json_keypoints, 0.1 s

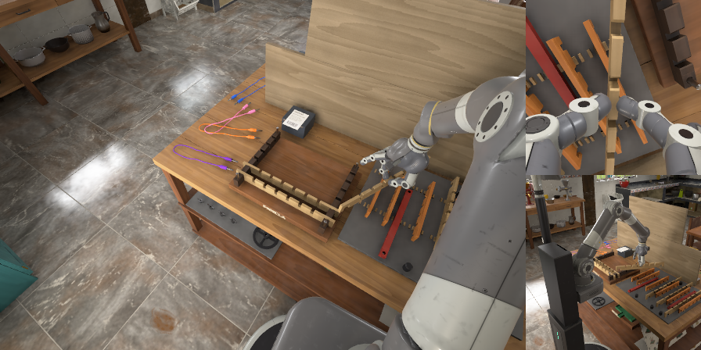R 657 59 160, 4 6 -100, 52 85 7, 4, tips 0 -14 175, 30 97 175, 0 13 177, -30 95 176. Base. Camera 4 192 871, 52 29 -81, 48 -88 0
{"arm": {"points": [652.6, 51.9, 280.1, 651.0, 48.7, 159.5, 663.6, 69.2, 161.2], "thumb": [0.0, -14.4, 175.0], "index": [30.3, 97.5, 175.1], "middle": [0.0, 13.0, 177.1], "ring": [-30.3, 95.0, 176.3]}, "base": [0.0, 0.0, 0.000]}

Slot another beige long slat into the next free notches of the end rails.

{"arm": {"points": [639.1, 95.9, 280.3, 637.9, 95.5, 159.9, 650.8, 110.6, 161.4], "thumb": [0.0, -2.0, 169.4], "index": [30.3, 94.0, 176.0], "middle": [0.0, -6.9, 167.5], "ring": [-30.3, 94.9, 175.6]}, "base": [0.1, 0.0, 0.000]}
